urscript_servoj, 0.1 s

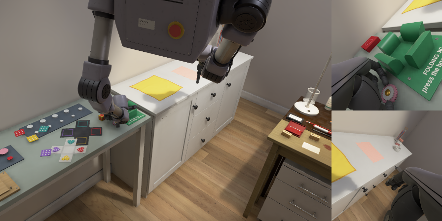R joints 28 -15 59 161 51 -170, 623 -13 195, 0 0 -100, 100 0 0, 96, tips 15 -12 123, 26 105 124, 5 106 125, -16 106 122, -40 102 103. L joints -27 -1 72 -58 -33 97, 225 323 0, 0 0 -100, -64 -77 0, 19, tips 15 -22 108, 23 -68 110, 5 -44 69, -11 -40 61, -27 -38 56. Torso joints 777. Base. Camera -777 -267 872, 80 25 -55, 36 -93 10
servoj([0.4867, -0.2534, 1.0286, 2.8175, 0.8906, -2.9743]) # right
rq_move(0) # right
set_thumb([0.015, -0.012, 0.123]) # right
set_index([0.026, 0.105, 0.124]) # right
set_middle([0.005, 0.106, 0.125]) # right
set_ring([-0.016, 0.106, 0.122]) # right
set_little([-0.040, 0.102, 0.103]) # right
servoj([-0.4667, -0.0090, 1.2496, -1.0169, -0.5803, 1.6965]) # left
rq_move(205) # left
set_thumb([0.015, -0.022, 0.108]) # left
set_index([0.023, -0.068, 0.110]) # left
set_middle([0.005, -0.044, 0.069]) # left
set_ring([-0.011, -0.040, 0.061]) # left
set_little([-0.027, -0.038, 0.056]) # left
set_torso([0.777])
set_base([0.000, 0.000, 0.0000])

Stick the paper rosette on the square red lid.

servoj([0.4859, -0.2532, 1.0300, 2.8178, 0.8913, -2.9750]) # right
servoj([-0.4665, -0.0094, 1.2469, -1.0188, -0.5792, 1.6982]) # left
rq_move(245) # left
set_thumb([0.016, -0.027, 0.107]) # left
set_index([0.023, -0.062, 0.108]) # left
set_middle([0.005, -0.044, 0.066]) # left
set_ring([-0.011, -0.040, 0.058]) # left
set_little([-0.027, -0.038, 0.054]) # left
set_base([0.000, 0.000, 0.0003])
